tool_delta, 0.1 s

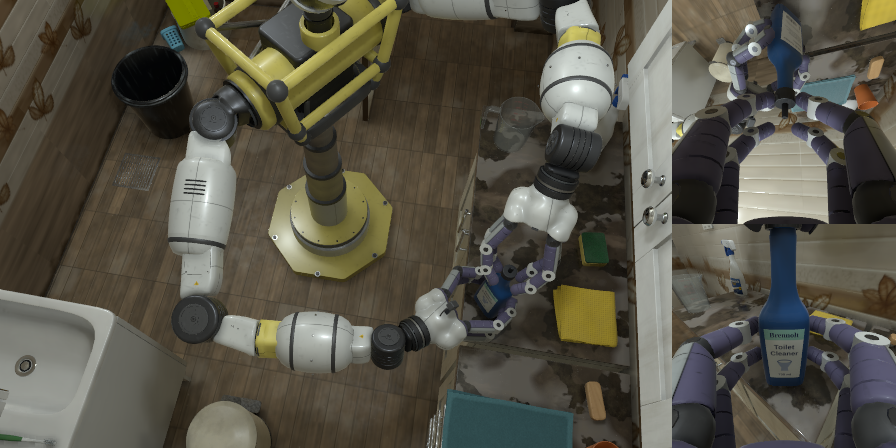R 348 1415 452, 86 21 46, 47 0 -88, 68, tips 29 -46 234, 29 48 234, -29 51 234, -29 -49 234. L 342 1240 437, -26 82 -51, 89 0 -45, 32, tips 30 30 235, 29 -27 234, -29 -28 235, -29 27 234. Camera 1526, -5 90 42, 100 5 0

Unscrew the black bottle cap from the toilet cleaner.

R500500500500500500485t500517496i500475494m500474494r500527494 L500502500493500489490t500492498i500506497m500509497r500494497
